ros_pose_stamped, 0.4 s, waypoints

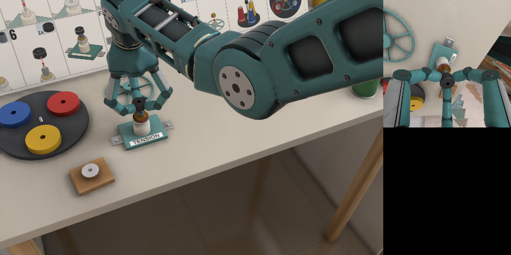R 552 160 77, -21 2 -98, -97 13 21, 23, tips 0 -21 136, 17 10 136, -16 9 136. Camera -4 287 648, 61 -27 -74, -38 -92 1
pose: {position: {x: 0.5516, y: 0.1597, z: 0.0773}, orientation: {x: 0.654, y: -0.749, z: -0.080, w: 0.072}}
gripper: {position: 0.0227}
thumb: {thumb_x: 0.0000, thumb_y: -0.0205, thumb_z: 0.1355}
index: {index_x: 0.0172, index_y: 0.0099, index_z: 0.1363}
middle: {middle_x: -0.0160, middle_y: 0.0092, middle_z: 0.1359}

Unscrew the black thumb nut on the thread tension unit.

pose: {position: {x: 0.5525, y: 0.1600, z: 0.0790}, orientation: {x: 0.544, y: -0.832, z: -0.089, w: 0.062}}
gripper: {position: 0.0284}
thumb: {thumb_x: 0.0000, thumb_y: -0.0242, thumb_z: 0.1357}
index: {index_x: 0.0200, index_y: 0.0117, index_z: 0.1361}
middle: {middle_x: -0.0190, middle_y: 0.0111, middle_z: 0.1357}
